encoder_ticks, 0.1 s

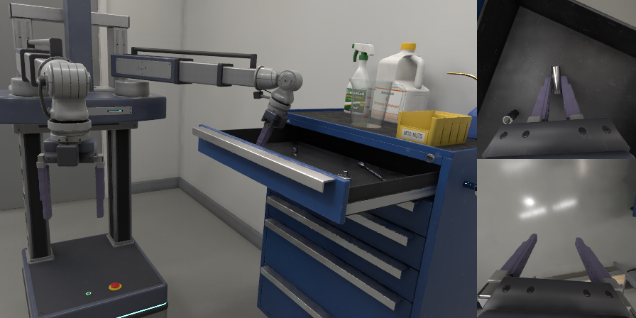R joints 1 203 170 0 -90 19, 824 -179 852, 0 0 -100, 33 94 0, 80. L joints 27 153 104 1 -111 3, 563 424 868, -31 -18 -93, -49 87 0, 19. Torso joints 601. Camera 1545 -290 1148, -81 53 -25, 53 85 6
2056,203,170,2048,1025,2259,80,2353,153,104,2061,787,2078,19,601

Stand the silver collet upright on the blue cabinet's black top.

2056,202,170,2048,1025,2259,80,2354,152,104,2061,787,2078,0,607
